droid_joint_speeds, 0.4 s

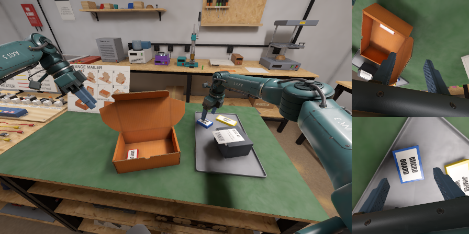R joints 95 35 -107 49 -76 74 164, 638 -332 74, 14 7 -99, 47 -88 0, 79. L joints 106 17 -112 29 -43 95 -64, 621 183 224, -8 -41 -91, 96 20 -17, 50. Torso joints 406. Base. Camera 114 -21 471, 79 -20 -58, -24 -97 0

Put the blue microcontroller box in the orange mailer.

[-0.21, -0.01, -0.02, -0.01, -0.04, -0.21, 0.01, 0.28, 0.01, 0.01, 0.00, 0.02, 0.00, -0.01, 0.01, 0.54, 0.000, 0.000, 0.000, 0.000]
